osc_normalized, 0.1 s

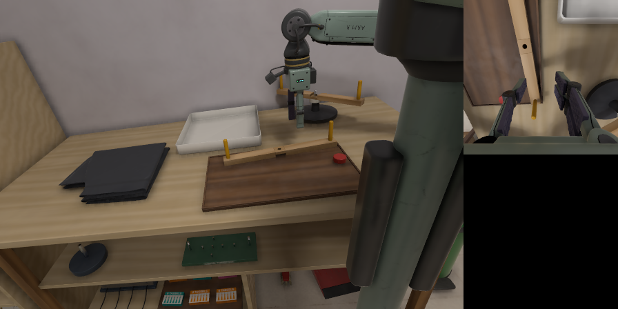R 612 207 104, 1 0 -100, 99 12 1, 52. Base. Camera -95 243 417, 84 21 -51, 16 -98 -15

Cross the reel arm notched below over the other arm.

[-0.051, 0.029, -0.040, -0.002, -0.007, 0.057, 0.13, 0.000, 0.000, 0.000]
